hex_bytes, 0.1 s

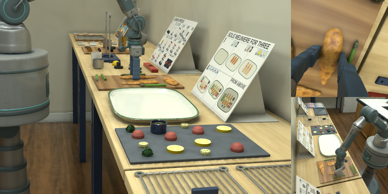R -44 406 2026, -2 100 7, -21 -7 97, 50. Base. Camera 430, 1 25 97, 100 -3 0

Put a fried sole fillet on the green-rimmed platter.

8107B27787EB7FF8008D6800800800
